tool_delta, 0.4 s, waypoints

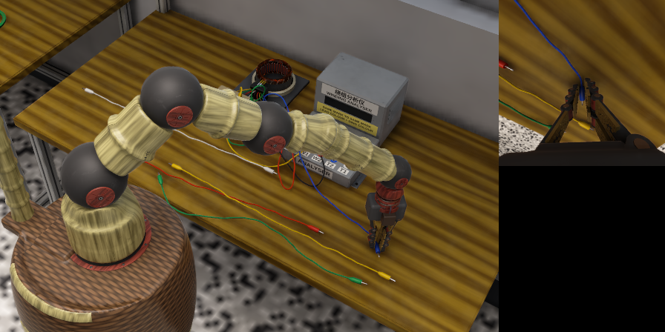R 352 1492 1116, 0 100 0, 100 0 7, 11. Base. Camera 1511, 0 73 68, 100 -1 0

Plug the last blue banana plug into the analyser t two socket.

R501499473502503500489 B500500500
